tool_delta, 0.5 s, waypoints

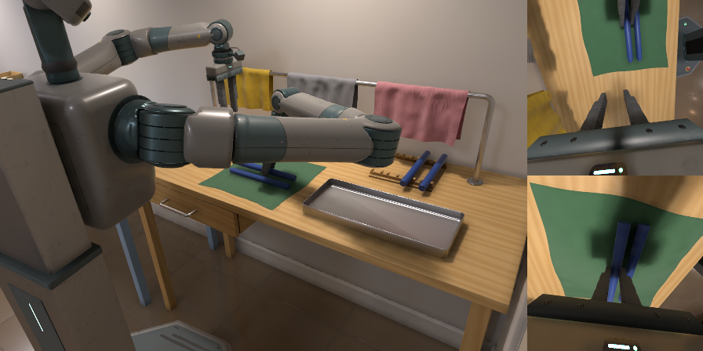R -32 590 1115, -28 94 20, -60 0 -80, 20. L -152 439 1289, 0 100 0, -60 0 -80, 40. Base. Camera 1419, -4 48 88, 100 8 0

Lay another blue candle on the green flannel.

R504500510500500500495 L500500500 B500500500
